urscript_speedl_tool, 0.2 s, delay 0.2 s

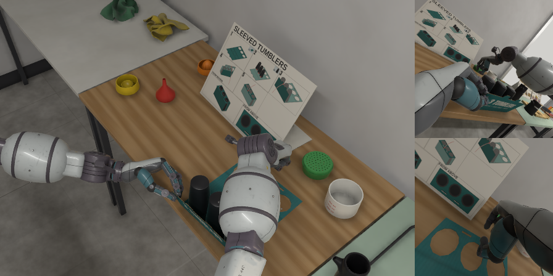R 206 1082 859, 3 100 2, 73 -4 68, 12, tips 24 35 133, 26 81 135, 8 54 93. L -95 1044 748, 69 31 -66, -72 16 -67, 0, tips 21 -49 153, 30 -64 154, 6 -67 154. Base. Camera 1125, 0 73 68, 100 0 0

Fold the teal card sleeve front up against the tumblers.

speedl(in_tool([-0.001, -0.001, 0.051, 0.00, 0.00, 0.00]), a=5) # right
rq_move(230) # right
set_thumb([0.000, 0.000, 0.000]) # right
set_index([0.000, 0.000, 0.000]) # right
set_middle([0.000, 0.000, 0.000]) # right
speedl(in_tool([0.000, -0.032, -0.003, -0.14, -0.01, -0.39]), a=5) # left
rq_move(255) # left
set_thumb([0.000, 0.000, 0.000]) # left
set_index([0.000, 0.000, 0.000]) # left
set_middle([0.000, 0.000, 0.000]) # left
set_base([0.000, 0.000, 0.00])
